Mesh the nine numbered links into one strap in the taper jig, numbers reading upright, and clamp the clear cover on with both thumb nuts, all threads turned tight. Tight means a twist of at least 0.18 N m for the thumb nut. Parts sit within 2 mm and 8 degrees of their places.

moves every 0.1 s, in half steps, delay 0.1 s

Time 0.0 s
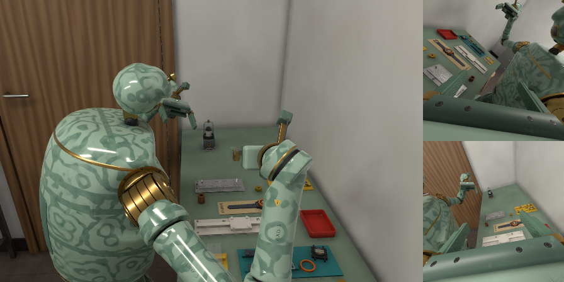C526 R526592424492534594600504507110e512637345 L471617525528530409416461462110e404650578

hold
R498496499 L498496499
R496486499e489480488 L498486499e490478502
R496472499e481462482 L496472499e482458503
R494460498501500498500e477448481 L494460498501500498500e480444502
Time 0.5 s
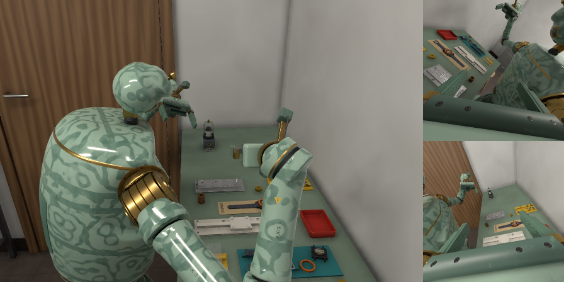C526 R526590424492534594600505507110e512636344 L472615525528530409416461462110e404649578

R497452497e478440482 L497452497e485438503
R498442499e481430482 L498444499e488432505
R498448499e484436484 L498448499e490438502
R498456499e483444489 L500454500e490446500
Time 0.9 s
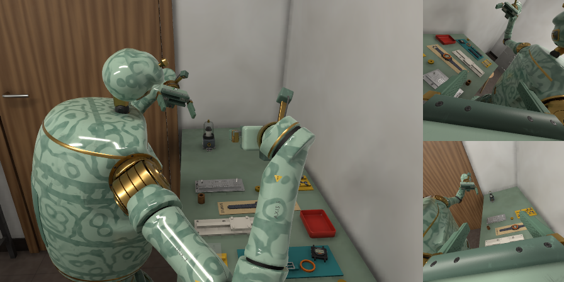C526 R525579424492534594600504507110e507623340 L471604524528531409416462462110e401636579

R500456500e483444489 L500456500e490446500
R500458500e485446490 L500458500e488448498
R500458500e486448491 L499458502e491448498
R500458500e486446491 L500456500e491450498
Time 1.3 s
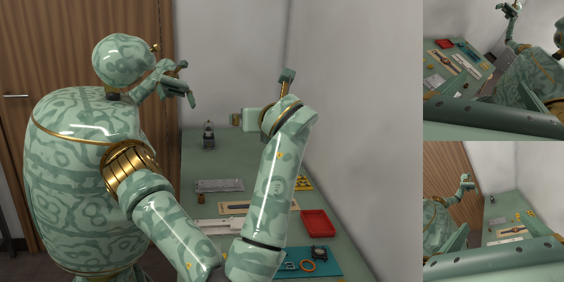C526 R525570424492533594600504507110e504610337 L471595524528531409416462462110e399624579

R500456500e486444491 L500456500e494448498
R500456500e488446493 L498458499e493448496
R500456500e488446493 L500456500e491448498
R500456500e488444493 L500456500e494448498
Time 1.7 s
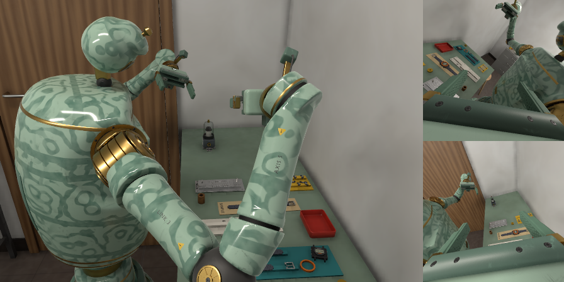C526 R525560424492533594600504507110e501599335 L471586524528531409416462462110e397613578

R500456500e488444493 L500456500e494448498
R500456500e489444494 L500456500e494446498
R500458500e489446494 L502458501e493446499
R502466501e488450493 L502466501e491452498
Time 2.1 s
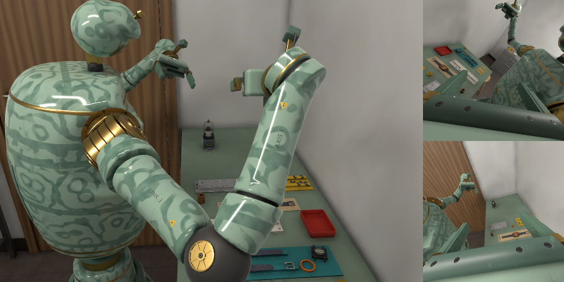C526 R525551424492534594600504507110e499587334 L471576524528531409416462461110e396602578

R502478501e488460493 L502476501e490460497
R502490501499500502500e491476495 L500488500499500502500e493474499
Re497490497 L501498498e497490500
hold
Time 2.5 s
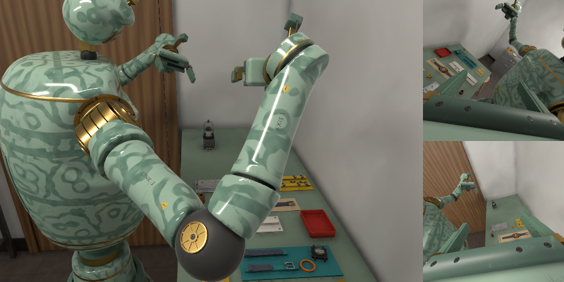C526 R526548424492534594600505507110e496579332 L471573525528531409416461462110e394593578

L500498500
hold
hold
B500501505
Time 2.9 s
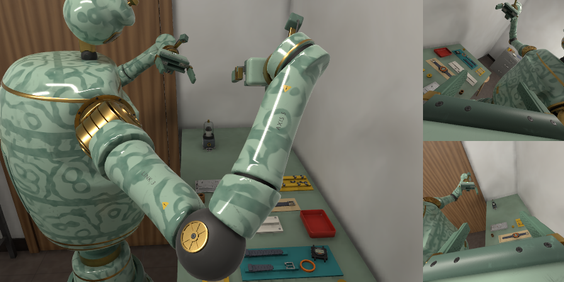C526 R526548424492534594600505507110e496579332 L471573525528530409416461461110e394593578

B501504515
B503508527
B504512539
B504515551
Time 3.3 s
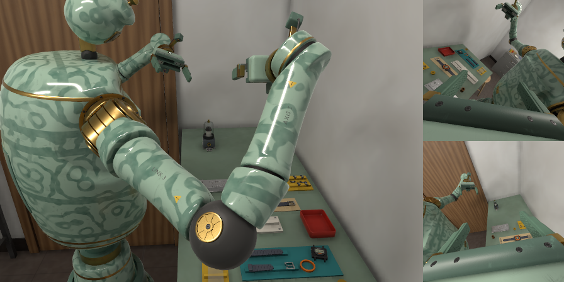C526 R526548432487534593599505513110e501579338 L467573530533531411419461457110e389593578

B504518560
B505520568
B505521573
B505522578
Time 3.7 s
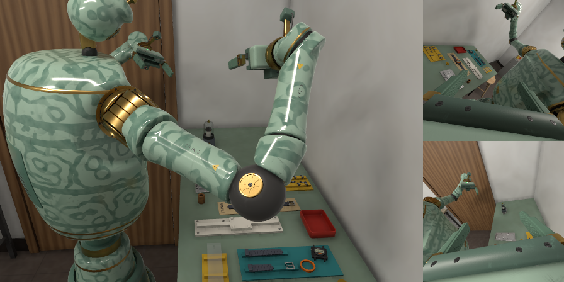C526 R525548462470534589595505530110e516579361 L448573546548530418428461443110e365593580

B506523579
B506523578
B505523575
B505521571
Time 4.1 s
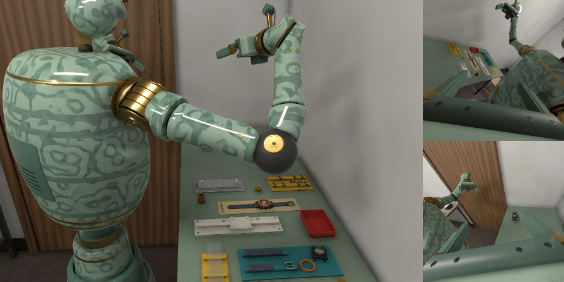C526 R515548497450534580586505551110e530579397 L422573562566530431443461428110e333593575

B505519564
B504516556
B503513545
B503510534
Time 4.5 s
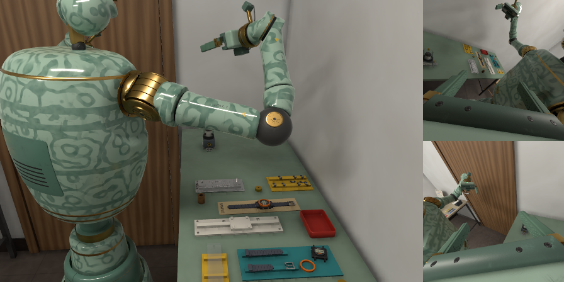C526 R502548523437534569575505566110e534579429 L398573570577530444457461419110e307593566

B502506521
B501503509
hold
hold
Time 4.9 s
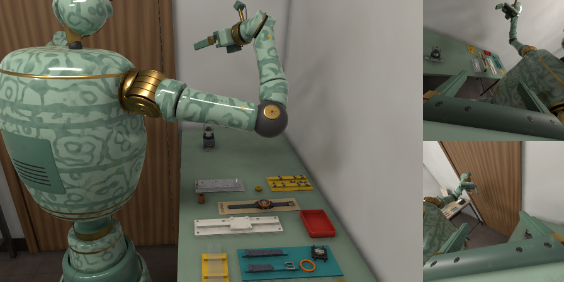C526 R497548530433534566571505570110e535579440 L391573571580530449461461416110e298593561

hold
hold
hold
R500498500502500501500
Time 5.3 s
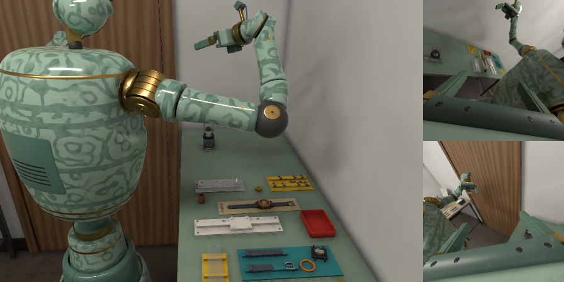C526 R498548529433534566571505570110e535579440 L391573571580530448461461417110e298593561

R499496504502500504500e500502500
R497492510505498509500e500502503
R496486517510498513500e500502503
R497480523513500519500e499506504
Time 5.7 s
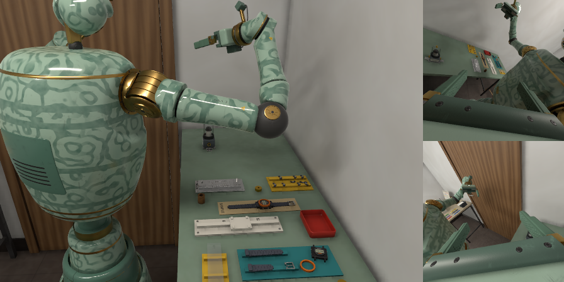C526 R497547531431529566571506571110e535579440 L391573571580530448461461417110e298593561

R497476529514502524500e499506504
R503474534516502528500e500506503
R513472541518506535500e499512507
R523470550517512540500e499512507
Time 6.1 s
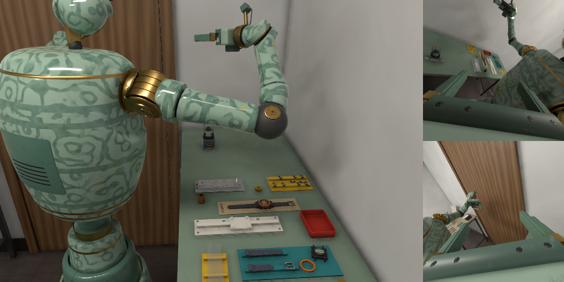C526 R498542537429509569570511571110e535580441 L391573571580530448461461417110e298593561

R537472556514518545500e499510504
R551480560512524549500e498514506
R570494566509530552500e498516506
R589514571502538554500e498516506
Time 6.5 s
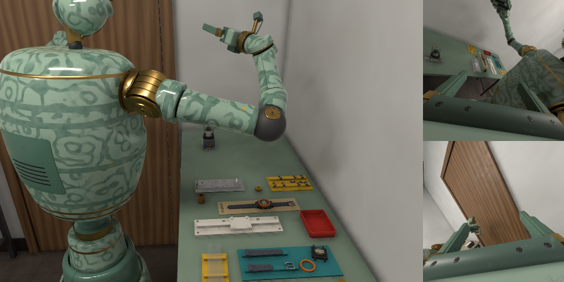C526 R506537550441480578573528562110e534582443 L391573571580530448461461417110e298593561

R607538575496544556500e498516506
R617566572486550555500e496516507
R622600566475554552500e496516507
R623634555467558550500e496516507
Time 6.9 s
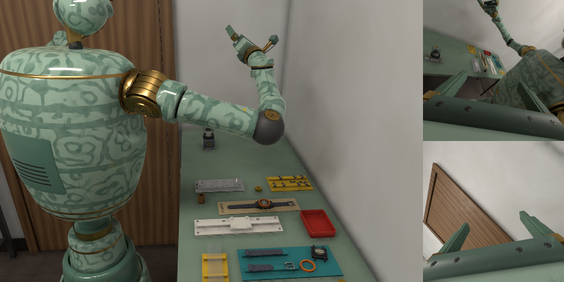C526 R529547565480469593572560536110e534586445 L391573571580530448461461417110e298593561

R619668541458558545500e496516507
R606696519447556542500e496516505
R590712494440554536500e496516505
R569720469433550531500e496514505
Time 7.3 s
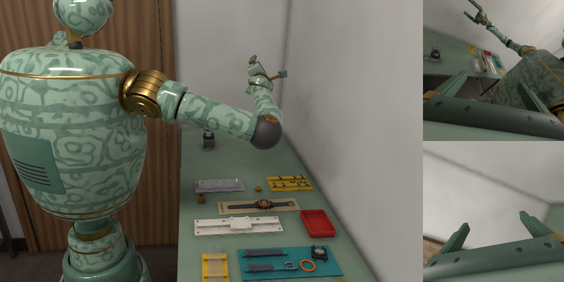C526 R553584571525500597553584486110e533590446 L391573571580530448461461417110e298593561

R551720444428546524500
R535708423427540520500
R523690405426534514500
R517666395428528508500
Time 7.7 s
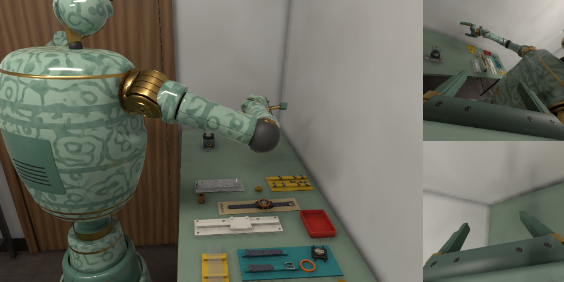C526 R563628559548550572526570433110e532592447 L391573571580530448461461417110e298593561

R512640388432522504500e499504507
R508614390436518502500e501500508
R507588397443516500500e499502507
R507568407452512499500e499504507
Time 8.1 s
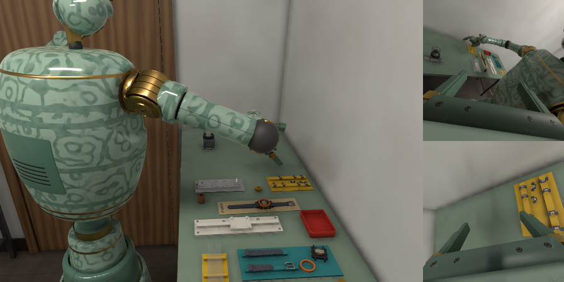C526 R565656536555577533512531406110e532594448 L391573571580530448461461417110e298593561

R505548421460510498500e499502504
R504532436468508497500e501502506
R502520453476504498500
R503512471486502499500
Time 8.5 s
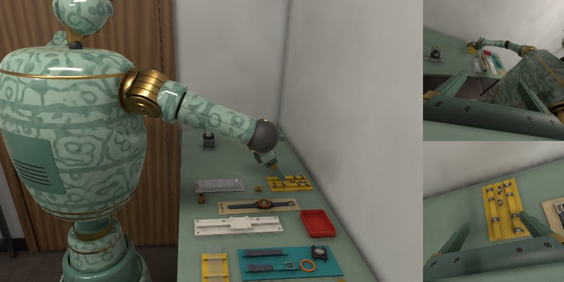C526 R566666520557582508506505400110e532594449 L391573571580530448461461417110e298593561

R500504487493502499500
hold
R500500500
hold
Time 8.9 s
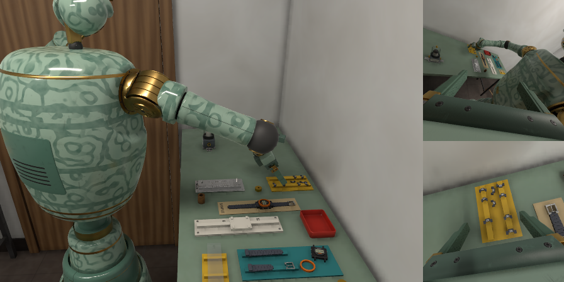C526 R566667518557582503505500400110e532594449 L391573571580530448461461417110e298593561

hold
R501490498
R503480500
R519478505500498503500
R538484513499496507460
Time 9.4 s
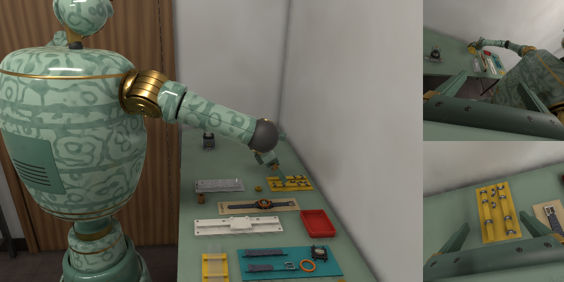C526 R567665518557582503505500400110e532594449 L391573571580530448461461417110e298593561

R559490517498494512460
R566498521499494514460
R559510517500496513460
R542524511501496508461
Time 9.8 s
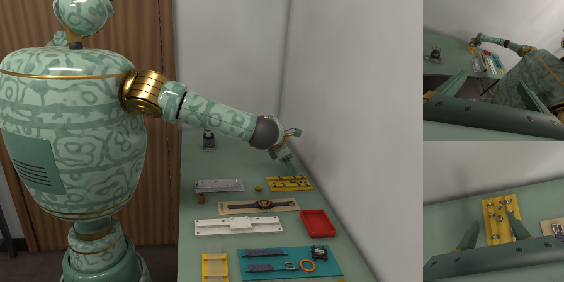C526 R579664522550587504509499400048e533593452 L391573571580530448461461417110e298593561

R523526506
R509520502
R500512500500500500500
R498508499
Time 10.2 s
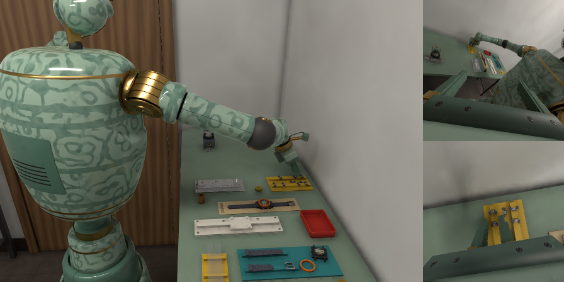C526 R584669523547588505510500401023e532595457 L391573571580530448461461417110e298593561

hold
hold
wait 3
R499504502
R497508500500502500500
